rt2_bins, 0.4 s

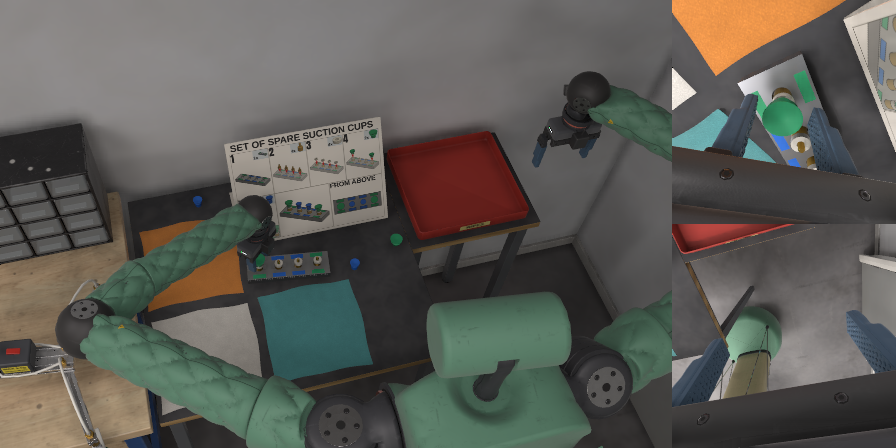R 600 -434 1269, 0 0 -100, 0 -100 0, 110. L 714 272 911, -1 0 -100, 70 -71 0, 48. Base. Camera -329 409 2602, 54 -18 -82, -26 -96 4

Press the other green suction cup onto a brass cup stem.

0 128 128 128 128 128 128 0 127 128 129 129 127 128 143 128 128 128
